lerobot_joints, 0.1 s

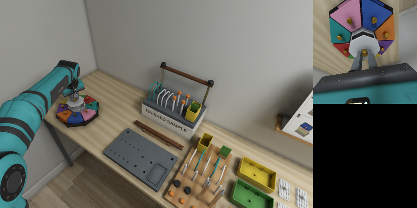R joints -14 13 90 11 65 -42, 805 223 114, 17 22 -96, -79 61 0, 17. Base. Camera 151 -287 764, 73 5 -68, 13 -99 7
{"j1.pos": -13.8, "j2.pos": 13.2, "j3.pos": 89.5, "j4.pos": 11.2, "j5.pos": 64.7, "j6.pos": -42.4, "grip.pos": 15, "forward.pos": 0.0, "left.pos": 0.0, "turn_left.pos": 0.0}

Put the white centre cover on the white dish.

{"j1.pos": -13.8, "j2.pos": 13.3, "j3.pos": 89.9, "j4.pos": 11.2, "j5.pos": 64.3, "j6.pos": -42.5, "grip.pos": 0, "forward.pos": 0.1, "left.pos": 0.0, "turn_left.pos": 0.0}
